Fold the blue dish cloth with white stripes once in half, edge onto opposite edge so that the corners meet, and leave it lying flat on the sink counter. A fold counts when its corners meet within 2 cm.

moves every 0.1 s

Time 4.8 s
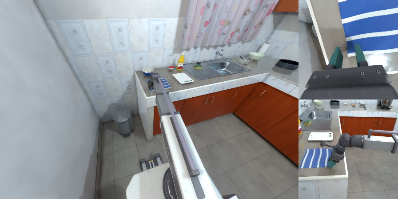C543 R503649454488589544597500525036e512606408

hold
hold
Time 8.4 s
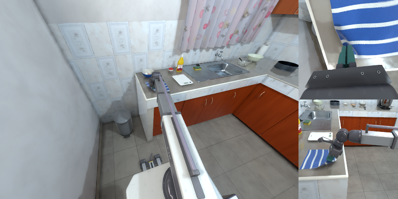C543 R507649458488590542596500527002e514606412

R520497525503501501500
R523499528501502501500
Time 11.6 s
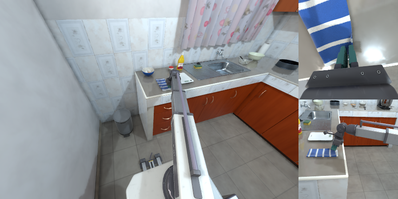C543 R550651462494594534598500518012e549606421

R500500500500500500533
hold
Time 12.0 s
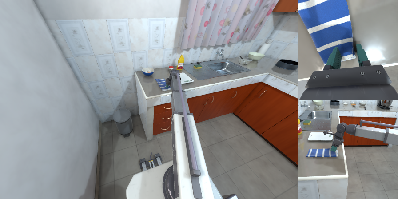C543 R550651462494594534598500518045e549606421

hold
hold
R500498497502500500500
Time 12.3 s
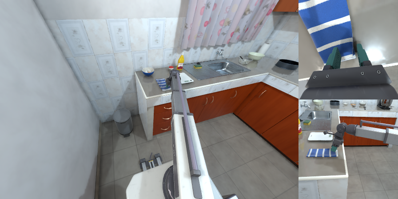C543 R550651462494594534598500518045e549606421

R501496493506500501540
R503496485507500501540
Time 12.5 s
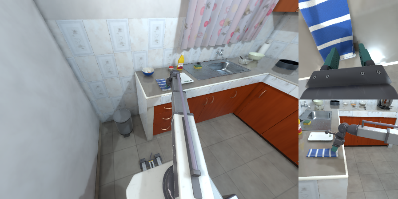C543 R550651460493592538598500518059e549606418

R505498476504500501540
R507501471499500500500
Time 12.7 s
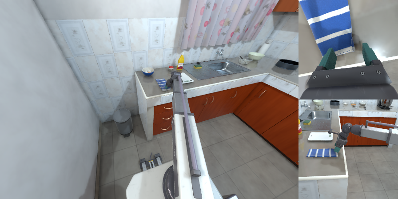C543 R550650457493591540598500518072e550606412

R507503470495500499500
R505503478495500499500
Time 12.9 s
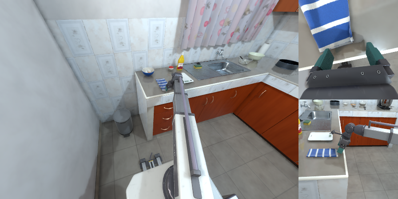C543 R552651449493593537598500518094e551606407

R502502489
hold
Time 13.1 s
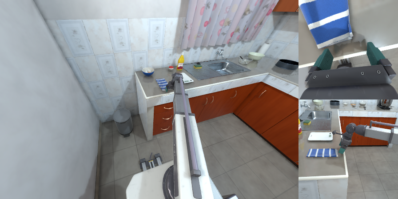C543 R552651447493593536598500518094e551606405

hold
hold
R500498500
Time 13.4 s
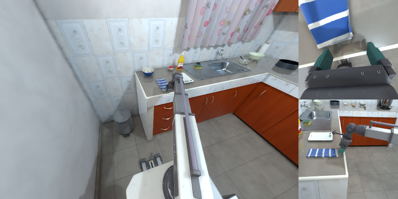C543 R552651447493593535598500518094e551606406

R500492500e499492500
R500483500e500484500
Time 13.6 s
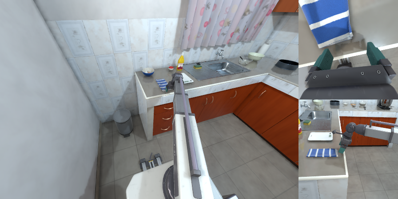C543 R552651447493593535598500518094e551607405

R500475500e500478499
R500470500e500476498
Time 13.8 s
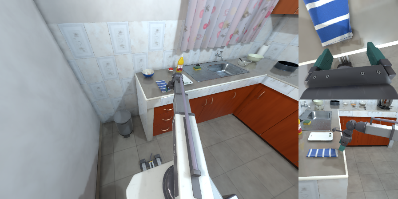C543 R552651448493593536598500518094e551607405

R500470500e500476498
R500471500e500476499
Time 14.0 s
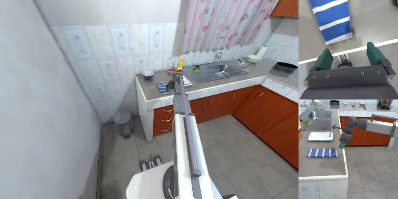C543 R552651448493593537598500518094e551607405

R500471500e500477500
R500471500e500477500
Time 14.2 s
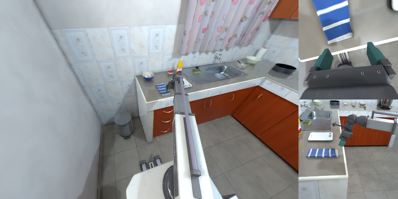C543 R552651447493593537598500518094e552607405

R500472500e500476500
R500476500e499477502
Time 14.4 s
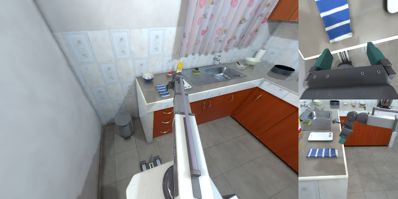C543 R552651448493593537598500518094e552607405

R500485500e499483503
hold
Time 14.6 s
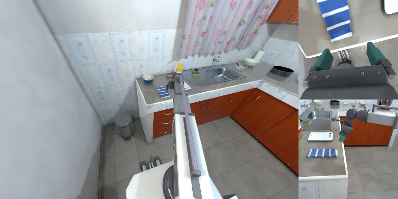C543 R552651447493593535598500518094e551606406

hold
hold
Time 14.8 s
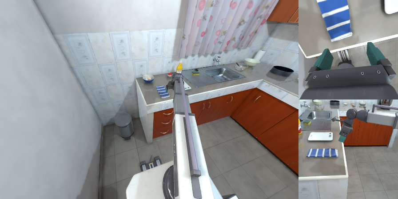C543 R552651447493593535598500518094e551606406

hold
hold
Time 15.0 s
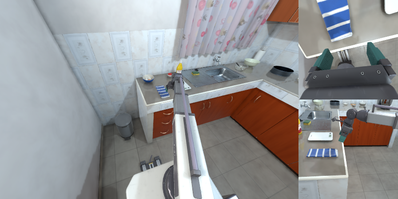C543 R552651447493593535598500518094e551606406

hold
hold
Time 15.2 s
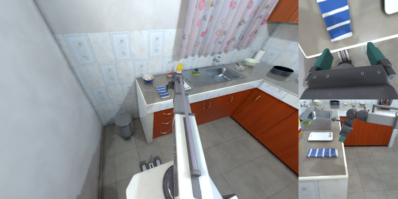C543 R552651447493593535598500518094e551606406

hold
hold
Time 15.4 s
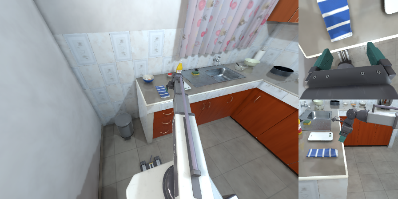C543 R552651447493593535598500518094e551606406

done
